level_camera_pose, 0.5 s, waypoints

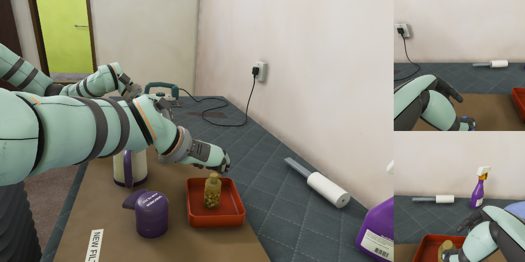R 46 263 435, 18 78 60, 97 -3 -25, 23, tips 14 15 104, 13 64 105, 6 37 56. L -86 256 655, 41 74 -54, -80 0 -61, 19, tips 13 -17 105, 13 -62 105, 6 -37 63. Base. Camera 398, 2 38 92, 100 -5 0
R512566359518578560597497475023t500500500i500500500m500500500 L479564414541574446420500439019t500500500i500500500m500500500 B500500500

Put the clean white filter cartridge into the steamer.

R493563350501597525597493524058t500476499i500523499m500499506 L479566414541574447421500439019i499500500
